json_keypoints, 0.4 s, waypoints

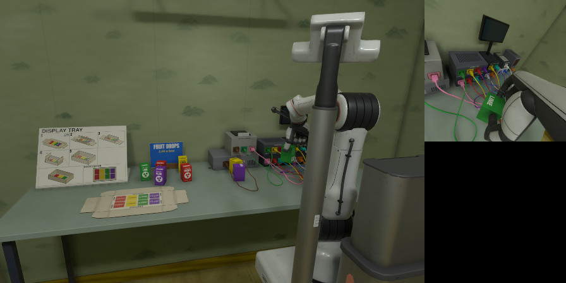R 567 -141 993, 19 12 -97, 57 -82 1, 26, tips 23 33 155, 24 96 156, 9 64 88, -15 61 79, -31 59 72. Base. Camera -556 524 1391, 94 -22 -27, -22 -97 1
{"arm": {"points": [543.8, -155.6, 1109.7, 553.7, -122.2, 992.6, 579.9, -160.0, 993.0], "thumb": [23.1, 32.8, 155.3], "index": [23.9, 96.1, 155.9], "middle": [8.8, 64.0, 88.5], "ring": [-14.8, 60.8, 79.3], "little": [-31.4, 59.5, 72.3]}, "base": [0.0, 0.0, 0.000]}

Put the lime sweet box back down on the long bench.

{"arm": {"points": [488.6, -155.9, 1007.6, 501.0, -128.5, 890.4, 518.8, -153.7, 890.5], "thumb": [23.8, 39.3, 153.8], "index": [25.0, 89.5, 153.4], "middle": [8.8, 64.0, 88.4], "ring": [-15.1, 61.3, 78.8], "little": [-30.7, 59.4, 72.4]}, "base": [0.1, 0.0, 0.000]}
